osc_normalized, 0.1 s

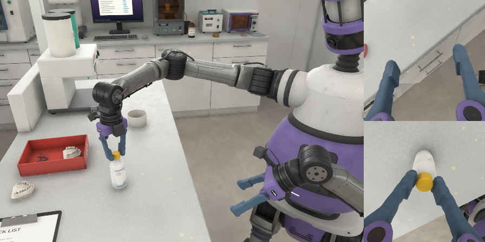R 531 -541 135, 0 0 -100, -98 19 0, 26. L 490 -115 143, 22 -71 -67, -95 -30 -1, 90. Camera 1070 109 687, -72 -51 -47, -58 81 0

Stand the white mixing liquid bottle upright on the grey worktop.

[0.000, 0.000, 0.000, 0.000, 0.000, 0.000, 1.00, 0.000, 0.000, 0.000, 0.000, 0.000, 0.000, -0.80]
